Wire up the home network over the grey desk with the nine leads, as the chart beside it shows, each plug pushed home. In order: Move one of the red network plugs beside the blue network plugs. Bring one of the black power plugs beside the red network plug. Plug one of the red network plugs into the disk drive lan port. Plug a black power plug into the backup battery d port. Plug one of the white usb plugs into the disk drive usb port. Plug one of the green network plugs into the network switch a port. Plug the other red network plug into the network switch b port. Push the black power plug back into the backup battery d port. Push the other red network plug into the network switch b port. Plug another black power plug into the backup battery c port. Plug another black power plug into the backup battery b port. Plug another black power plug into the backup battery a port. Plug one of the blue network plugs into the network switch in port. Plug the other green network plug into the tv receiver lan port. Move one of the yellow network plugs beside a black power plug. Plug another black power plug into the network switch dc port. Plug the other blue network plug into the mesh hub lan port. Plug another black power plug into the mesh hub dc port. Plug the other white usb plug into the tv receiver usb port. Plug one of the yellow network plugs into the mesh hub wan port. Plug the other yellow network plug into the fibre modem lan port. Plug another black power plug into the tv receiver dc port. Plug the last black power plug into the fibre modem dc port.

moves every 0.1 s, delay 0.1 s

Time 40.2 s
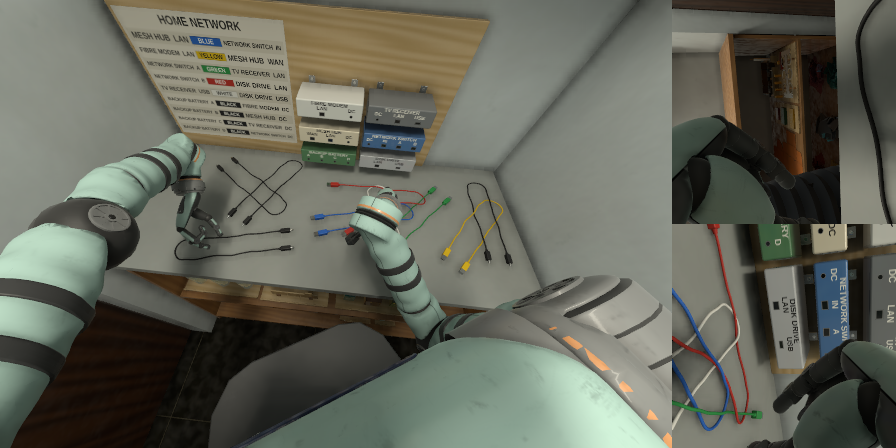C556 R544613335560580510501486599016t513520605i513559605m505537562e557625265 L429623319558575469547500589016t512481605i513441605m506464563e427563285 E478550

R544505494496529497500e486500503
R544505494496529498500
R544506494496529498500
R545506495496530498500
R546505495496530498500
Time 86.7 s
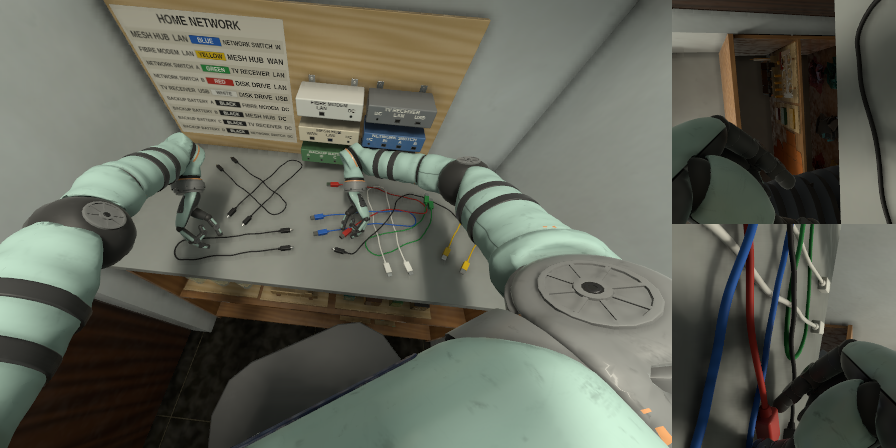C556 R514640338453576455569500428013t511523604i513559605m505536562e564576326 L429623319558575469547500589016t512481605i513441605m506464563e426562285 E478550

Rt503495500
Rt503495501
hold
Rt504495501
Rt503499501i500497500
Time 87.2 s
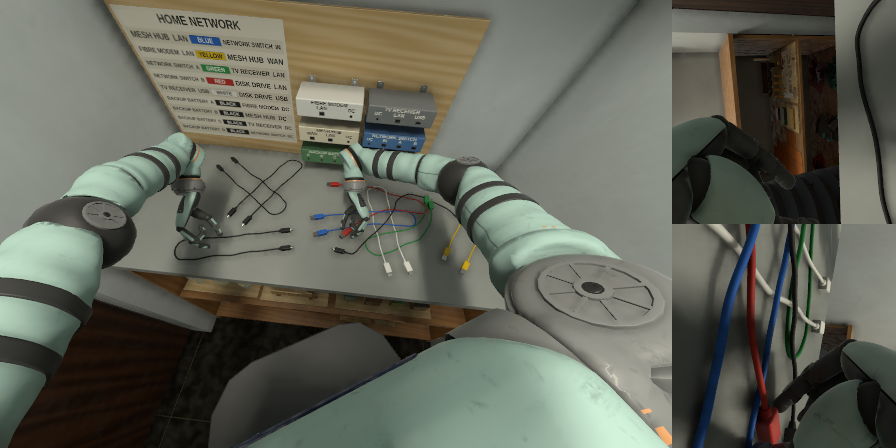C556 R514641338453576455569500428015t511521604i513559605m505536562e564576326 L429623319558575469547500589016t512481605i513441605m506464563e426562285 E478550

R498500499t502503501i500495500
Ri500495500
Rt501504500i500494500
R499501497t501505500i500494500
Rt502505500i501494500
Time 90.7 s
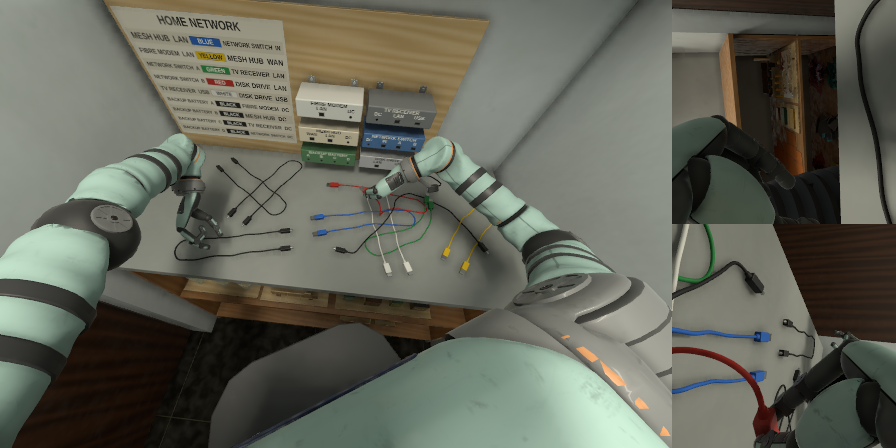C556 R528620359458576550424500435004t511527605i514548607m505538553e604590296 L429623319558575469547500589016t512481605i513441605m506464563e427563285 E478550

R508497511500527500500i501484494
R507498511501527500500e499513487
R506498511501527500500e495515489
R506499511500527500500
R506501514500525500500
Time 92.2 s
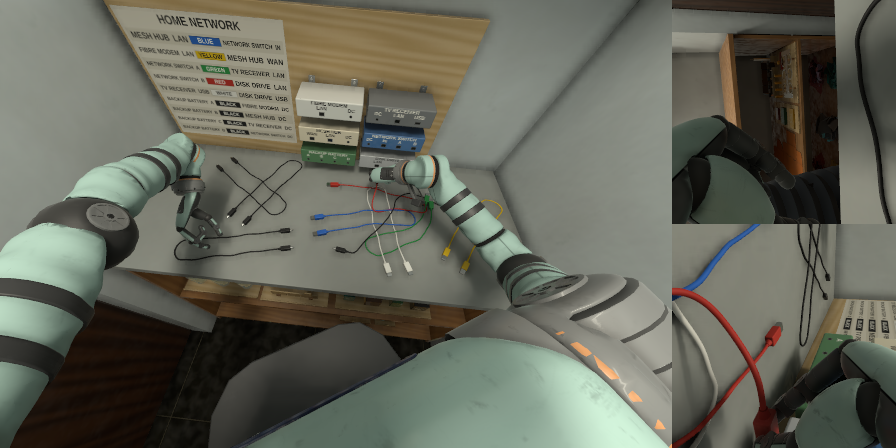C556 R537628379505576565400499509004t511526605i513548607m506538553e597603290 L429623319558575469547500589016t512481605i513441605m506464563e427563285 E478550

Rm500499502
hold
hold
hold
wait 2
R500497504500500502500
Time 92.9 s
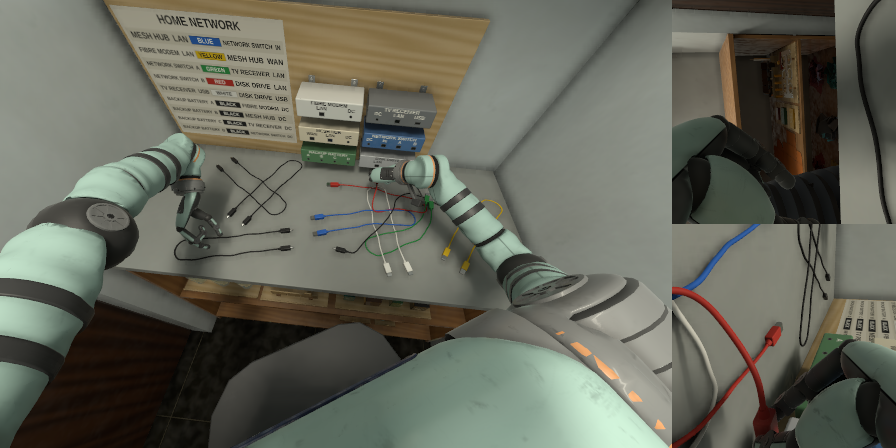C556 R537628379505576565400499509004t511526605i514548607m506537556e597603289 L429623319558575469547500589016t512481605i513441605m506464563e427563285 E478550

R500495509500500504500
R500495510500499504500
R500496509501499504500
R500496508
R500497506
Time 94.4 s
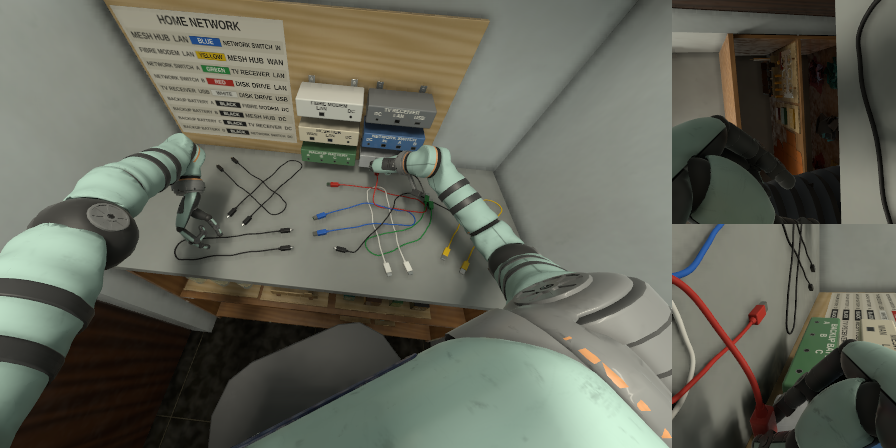C556 R537626387500576565401492508004t512526605i514548606m506537555e594602295 L429623319558575469547500589016t512481605i513441605m506464563e427563285 E478550

R500499501t501519493i503482493
R500499502t502528488i504473487
R501498503t504535483i507468482
R501498504m500500499
R501499505
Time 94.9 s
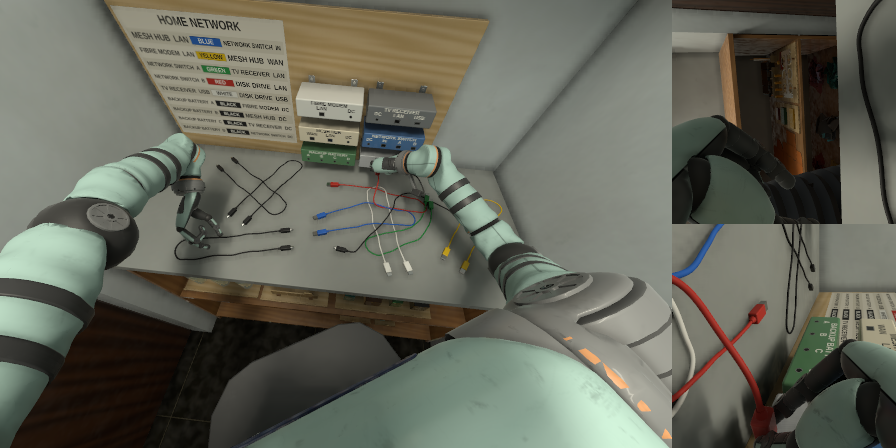C556 R538626388500576565401492508003t510527605i514546606m506538554e594601295 L429623319558575470547500589016t512481605i513441605m506464563e427563285 E478550

R501499506
R501499507
R500499508
R500499508t510536484i505473484
Ri506472483
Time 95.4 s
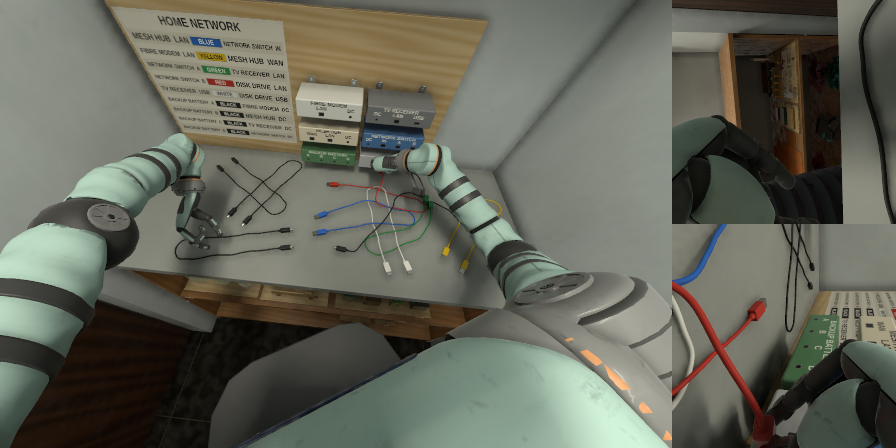C556 R538626389499576565401492508003t505525605i515543605m506538553e593601297 L429623319558575470547500589016t512481605i513441605m506464563e427563286 E478550

hold
hold
hold
hold
hold
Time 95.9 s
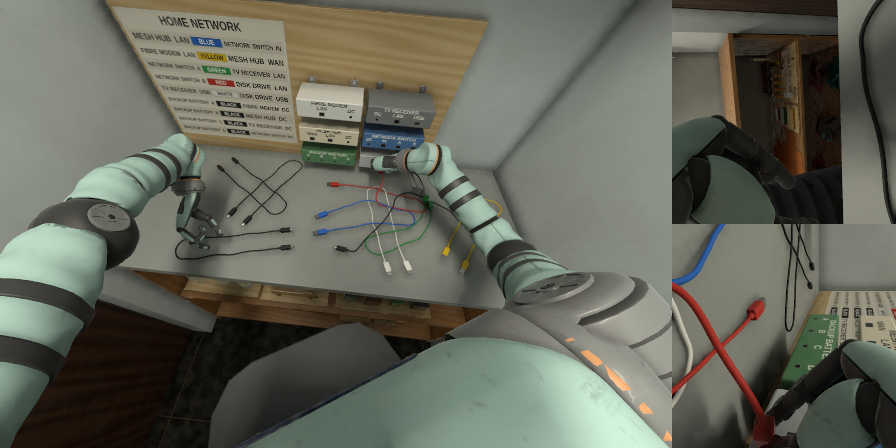C556 R538626390499576565401492508003t505525605i515543605m506538553e593601297 L429623319558575470547500589016t512481605i513441605m506464563e427563286 E478550

R501500506
hold
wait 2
R501501507
R500501508t512537482i506471481
R500501509t512538482
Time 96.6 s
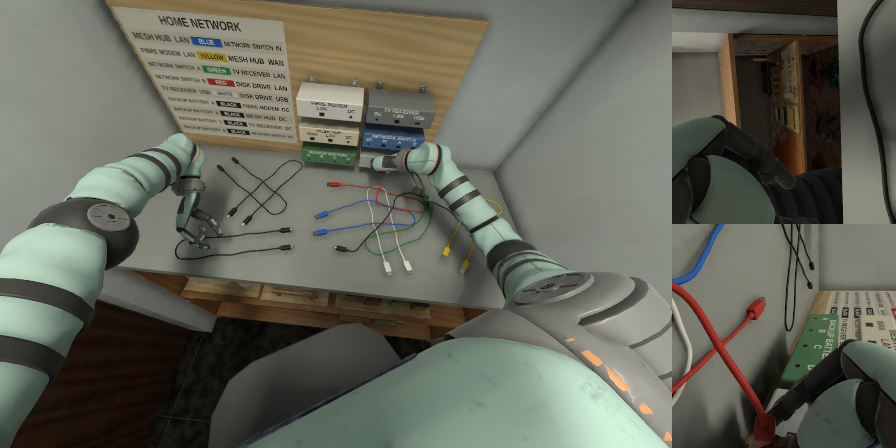C556 R538626390499576565401492508002t505525605i515543605m506538553e593601297 L429623319558575470547500589016t512481605i513441605m506464563e427563286 E478550

R500502510
R501502510
hold
R502501509
hold
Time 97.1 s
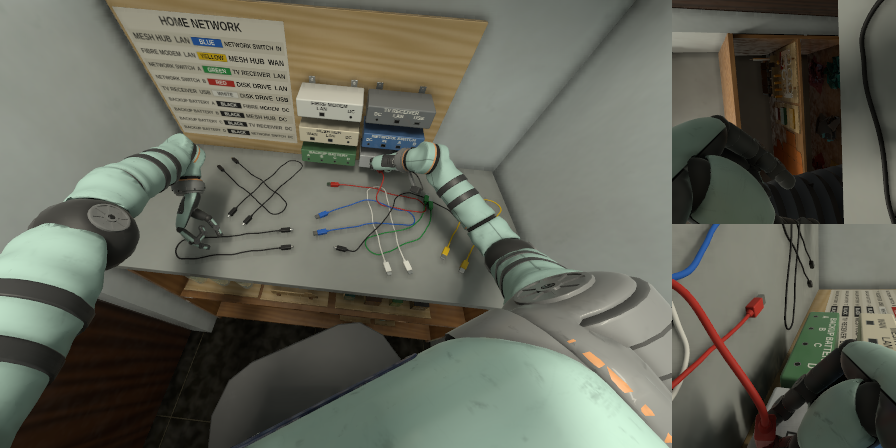C556 R538626391500576565401492509002t505525605i515542605m506538553e592601299 L429623319558575470547500589016t512481605i513441605m506464563e427563287 E478550

hold
hold
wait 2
R500501502t511536484i505474484
R499501495t511531488i504478488
R498500490t511527491i503482491
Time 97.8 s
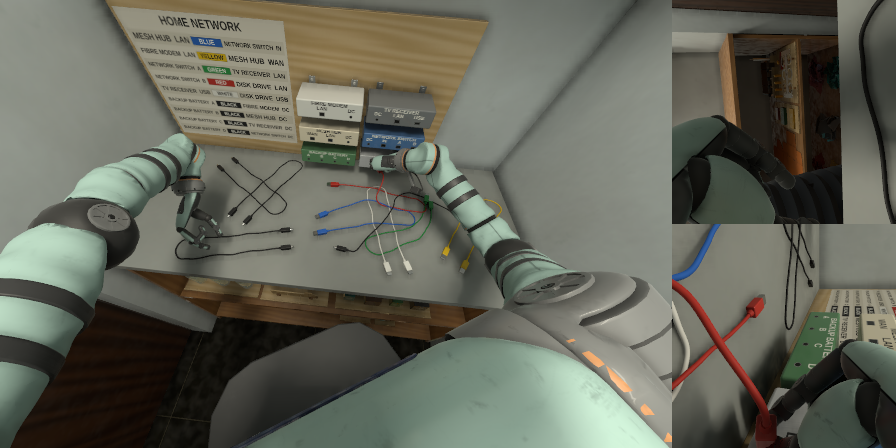C556 R537626390500576566401492509002t503525604i515542605m506538553e592601297 L429623319558575469547500589016t512481605i513441605m506464563e427563286 E478550

R497498486t513524493i502484493
R498497485t514515497i501490496
R499497487t514509499i500494498
R499498492
Rt509510498i501492497m500500501
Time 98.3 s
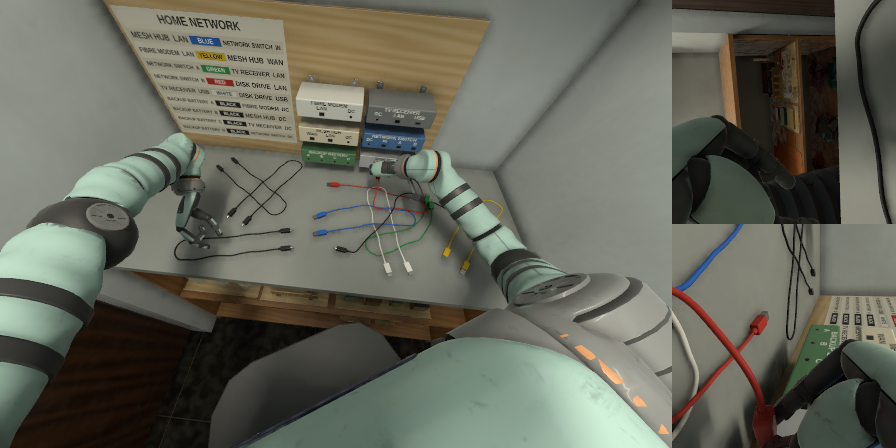C556 R537626384500575566401492508004t507526605i513547606m506538553e595603292 L429623319558575469547500589016t512481605i513441605m506464563e427563285 E478550

Rt504510498m500500502
Rt501510498
Rt500510498i502489497
hold
R500497496m500499501
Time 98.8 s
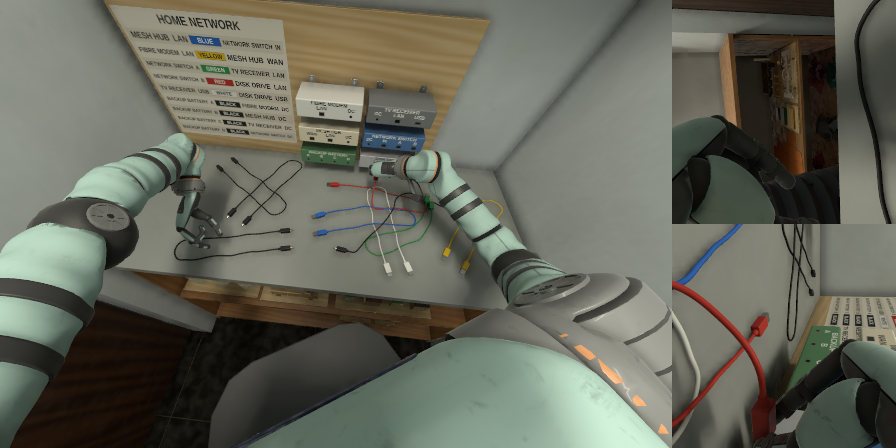C556 R536626383500576566401492508005t509525606i513547607m506538555e595603292 L429623319558575469547500589016t512481605i513441605m506464563e427563285 E478550

R499496488i501490497
R497494477500499500500
R493491466500498500500
R487489461500495500500
R475491471500486499500t502512497i502489496
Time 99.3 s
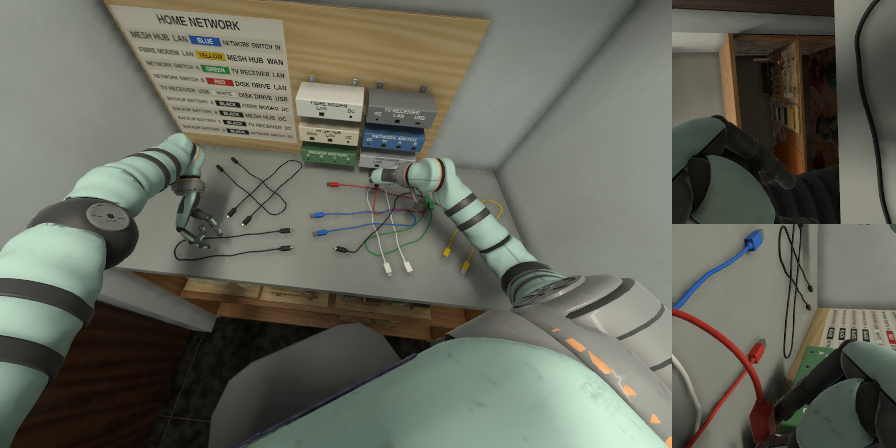C556 R534624372498575566400493506004t508524606i513546606m506537556e598604286 L429623319558575469547500589016t512481605i513441605m506464563e426563285 E478550

R463494485501478498500t501513496i502488495m500501499
R458496494501474499500t501514496i502487495m500501498
R457496498501473499500t503515496
R458497499502473499500t505516496i503486494
R460501499502473499500m500500499
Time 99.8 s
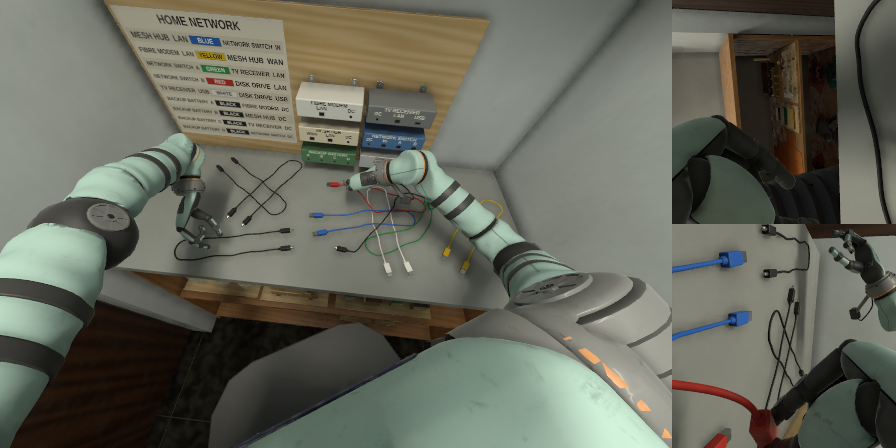C556 R513622366473574561407496464003t503525604i514544606m506538554e595600295 L429623319558575469547500589016t512481605i513441605m506464563e427563285 E478550

R463509499502473499500t506514497i500488495
R466516499502474500500t507512497i496491496
R469520499502475500500t509511498
R472522499502477500500t511512498i502487495
R481521499502484500500
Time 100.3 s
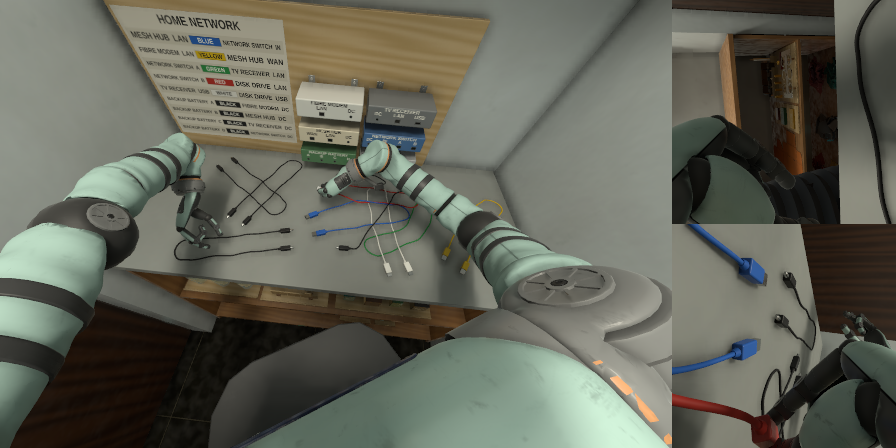C556 R493631365446572543436498423002t502527604i514544605m506538553e579596310 L429623319558575469547500588016t512481605i513441605m506464563e427563285 E478550

R490519499501491500500
R496515498
R499510498
R500505499t508513498i499490496
Rt508509499i499493497
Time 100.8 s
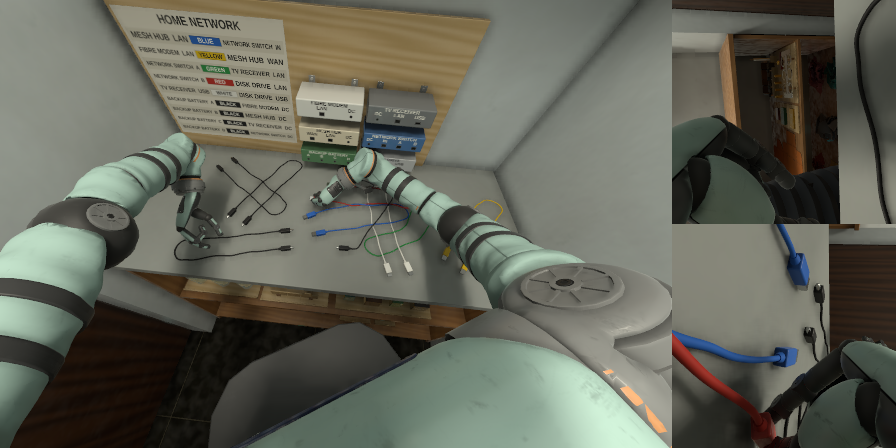C556 R489640365441572537446499416002t504526604i516544606m506538553e570596313 L429623319558575469547500588016t512481605i513441605m506464563e427563285 E478550

Rt509509499i500494498m500500501
Rm500500502
R500498498t506510498i501492497
Rm500500502
hold
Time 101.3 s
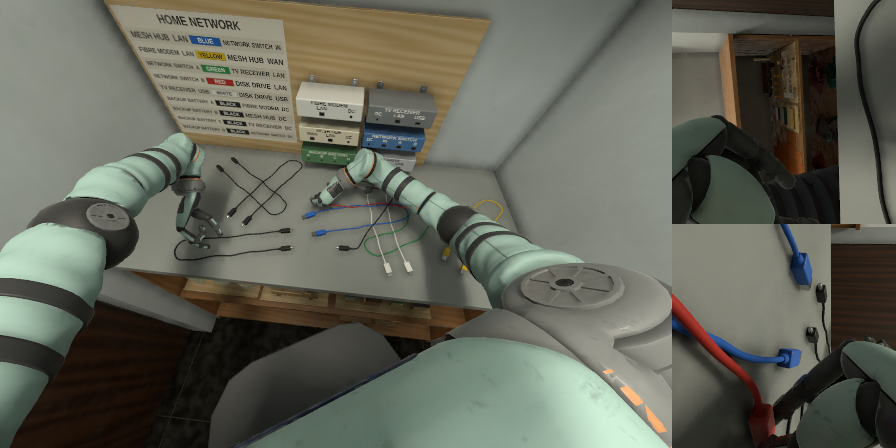C556 R489640365442572537446499416005t508524606i514545606m506538555e570596313 L429623319558575469547500589016t512481605i513441605m506464563e427563285 E478550

Rt502506499i501496499
Rt500501500i501500500m500500499
Rt500499500i500501500
Rt501498500i500502500
Rt501498500i500502500
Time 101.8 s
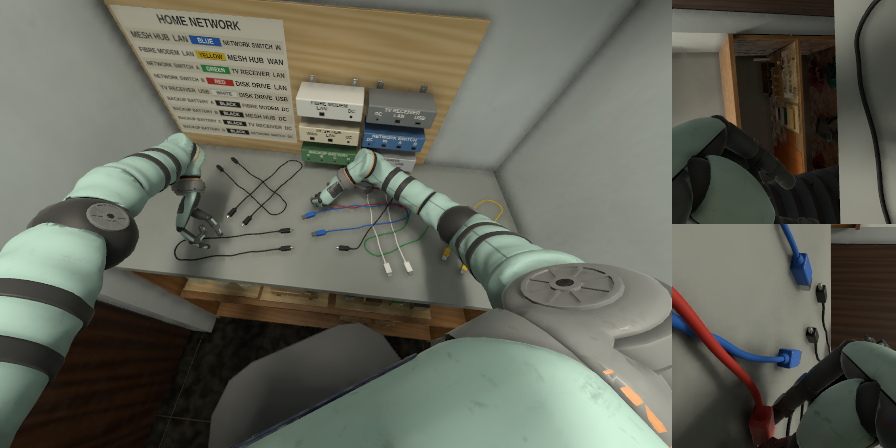C556 R489640365442572537446499416007t507522606i514547606m506538555e570596313 L429623319558575469547500589016t512481605i513441605m506464563e427563285 E478550

Rt501498500i500503500
Rt502495499i499509499m500499503
Rt503494499i499512499m500500505
Rt504498499i499509499m500501503
Rt503501500m500501503
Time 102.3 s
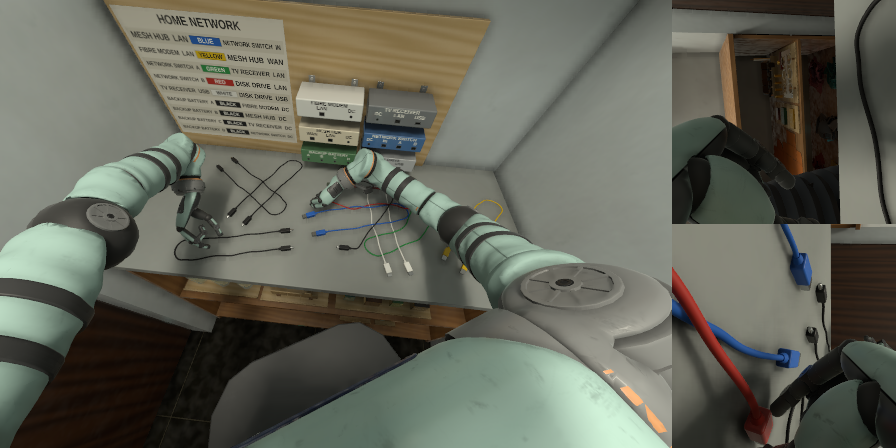C556 R489640365442572537446499416017t510517605i513557605m506537558e570596313 L429623319558575469547500589016t512481605i513441605m506464563e427563285 E478550

Rt502502500m500499503
hold
R500493499m500499502
R500484499501500500500t500501500
R499479498
R499479498
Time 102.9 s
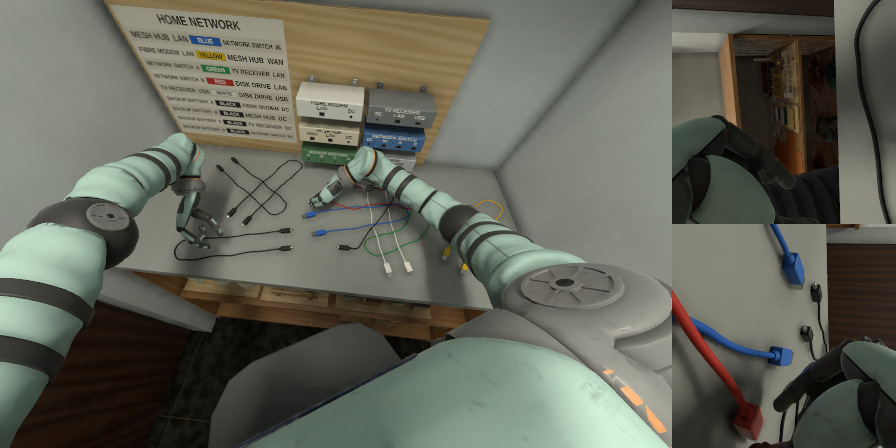C556 R489637365442572538445500416016t512519605i513559605m506536562e571596314 L429623319558575469547500589016t512481605i513441605m506464563e427563285 E478550

R500484499
R500492499
hold
hold
R499488498499501500500 L504492495501495499500
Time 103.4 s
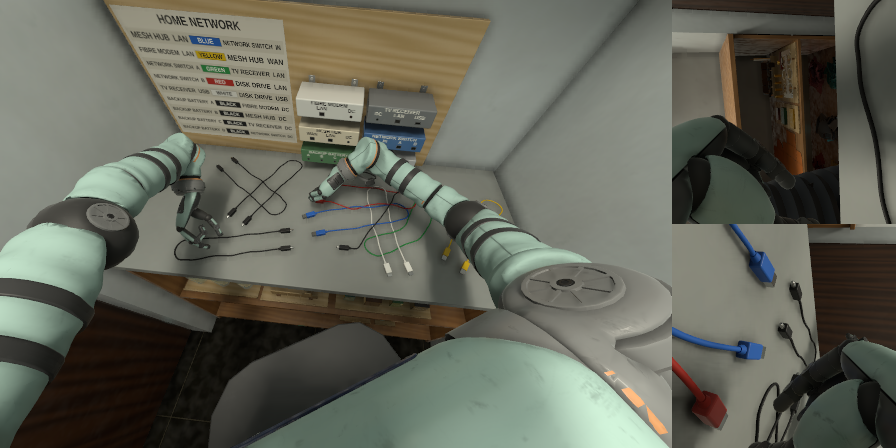C556 R489631365442572538445500416016t512519605i513559605m506536562e572594315 L429623319558575469547500589016t512481605i513441605m506464563e427563285 E478550

R498475497497501501500 L510485495502488498500
R497462495494501502500 L516476497504481496500
R497451494492502503500 L521470497506475495500
R497444495492502504500e500488508 L525468497507471494500
R496441494491502506500 L527469497507469494500
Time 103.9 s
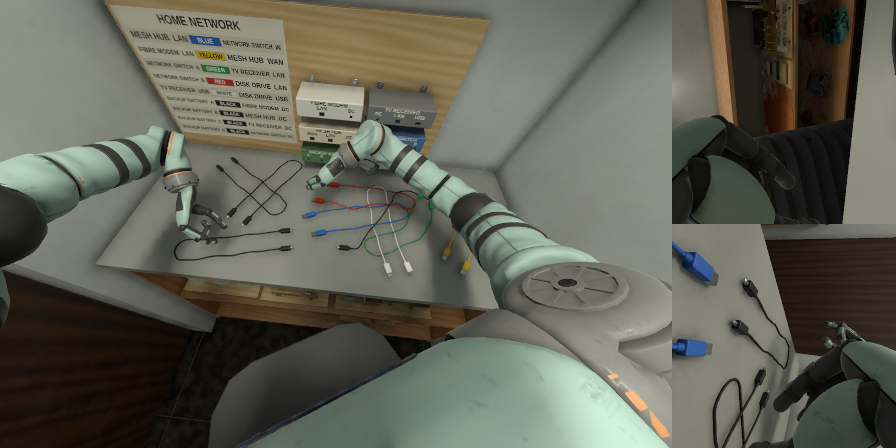C556 R488616364441573534443492418016t512519605i513559605m506536562e575589317 L436614319567574491521493597016t512481605i513441605m506464563e407551279 E478550

R496441494491503507500 L527469498507468495500
R496442494490503507500 L528470498507468495500
R496441493489503509500 L529471498508468496500
R496441492490504510500 L529471499508468496500
R496442492490504511500 L529471499508468497500
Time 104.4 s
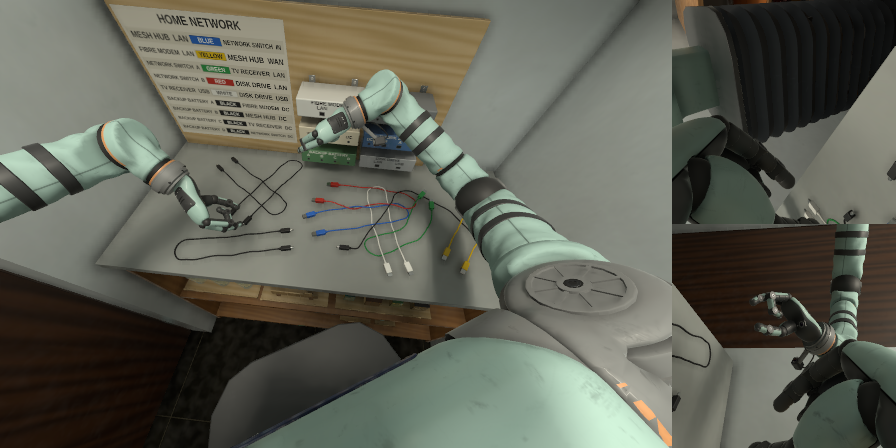C556 R486583361433570524441470425016t512519605i513559605m506536562e575582321 L452598321562567542462479590016t512481605i513441605m506464563e385550261 E478550

R496443493490504512500e489497505 L529472499508468498500
R497447493492504511500e488499504 L528474499507471498500
R497451493493504511500 L526477499507473499500
R497452494493504512500 L525478499506475500500
R497452493494504512500 L525479498505477500500e515475514
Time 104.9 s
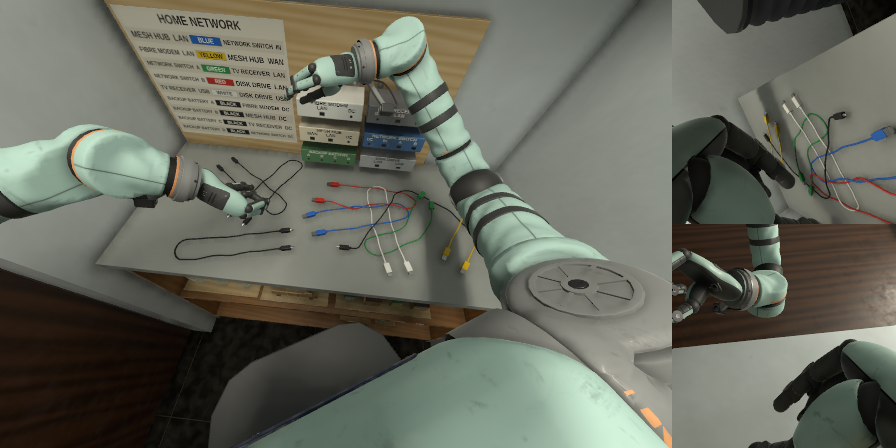C556 R484553357422560519444447437016t512519605i513559605m506536562e571580324 L466584323527557578419469550016t512481605i513441605m506464563e382538256 E478550

R496450493495505513500 L523481499505479501500
R495446492495505515500 L517484501505483500500
R495444492495505515500 L511488500503488500500
R494443492496506516500 L505494499501494500500
R494442491497506517500e477493505
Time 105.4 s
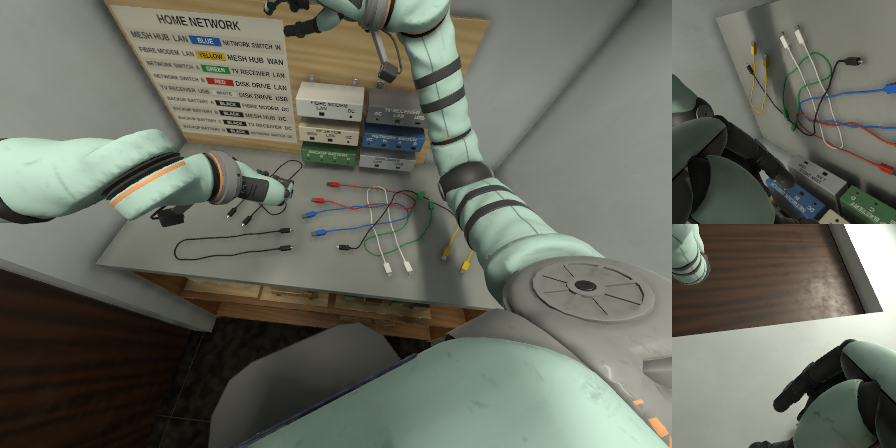C556 R481524354411541521454428448016t512519605i513559605m506536562e564576326 L476574323498550587408466518016t512481605i513441605m506464563e390531264 E478550

R495442490498506517500e475491505
R495443490499507517500e476488506
R495443491500507517500e476486506
R495443491502507517500e474483505
R495443491503508518500
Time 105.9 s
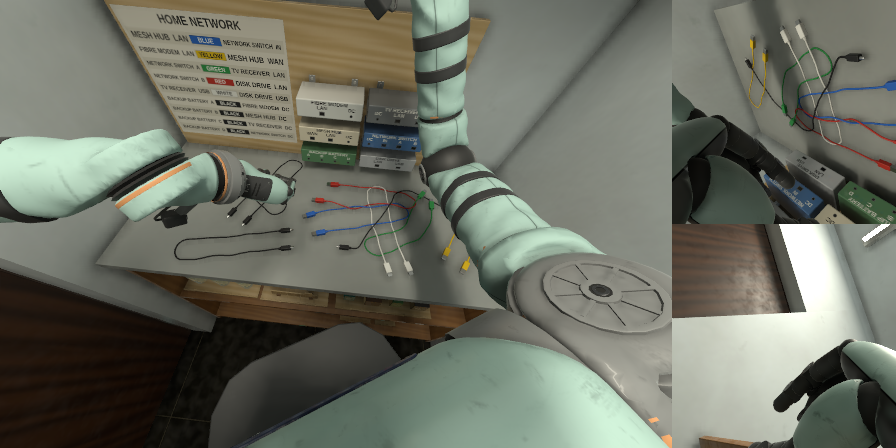C556 R479492350406514531473415455016t512519605i513559605m506536562e553569330 L476574323497550587407466516016t512481605i513441605m506464563e390531264 E478550

R495444491503508517500
R495448491504507516500
R495455492504506514500
R496466494503505510500
R497477496502504507500
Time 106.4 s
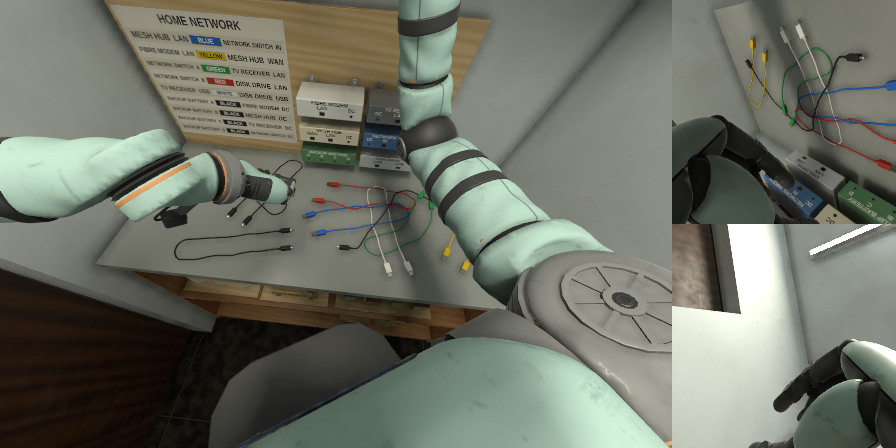C556 R476463346411484542493413452016t512519605i513559605m506536562e539557331 L476574323497550587407466516016t512481605i513441605m506464563e390531264 E478550

R499488497
hold
hold
hold
hold
hold
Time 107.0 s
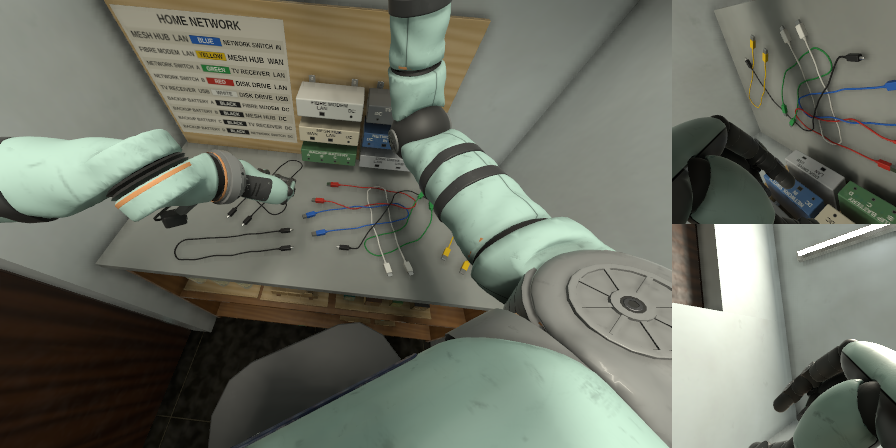C556 R476457345413478545496413451016t512519605i513559605m506536562e536554331 L476574323497550587407466516016t512481605i513441605m506464563e390531264 E478550

R501499498 L499499499
hold
hold
hold
B499498495
B498494483
